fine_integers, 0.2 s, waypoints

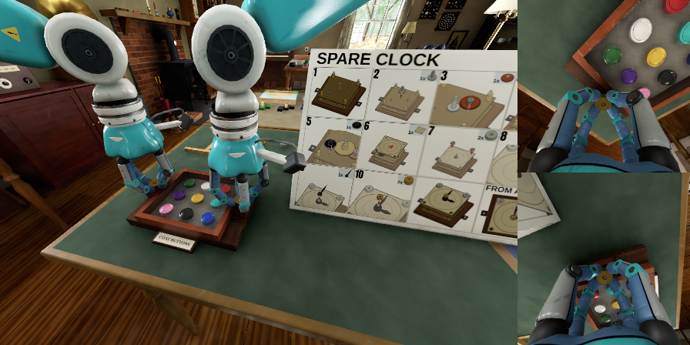R 382 -23 48, -1 -1 -100, -5 100 0, 16, tips 0 -12 122, 14 0 123, 0 17 123, -15 0 122. L 457 143 48, 0 0 -100, -35 -94 0, 16, tips 0 14 123, 15 0 123, 0 -16 123, -15 0 123. Base. Head -10 37. Camera 163 -15 271, 79 -14 -60, -17 -98 0
38199,-2326,4844,828,-31352,79,1612,0,-1227,12246,1448,0,12285,0,1724,12293,-1503,0,12227,45687,14258,4847,-30865,5618,42,1621,0,1398,12296,1484,0,12294,0,-1563,12313,-1481,0,12317,0,0,0,-1750,6459

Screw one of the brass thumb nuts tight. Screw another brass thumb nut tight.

38111,-2206,4991,-4223,-31055,61,112,0,675,11052,-1411,0,10230,0,-1255,10303,1206,0,10321,45666,14274,4914,-29516,10628,45,120,0,-147,11449,-572,0,11052,-50,738,10963,708,0,11021,25,0,0,-1760,6459
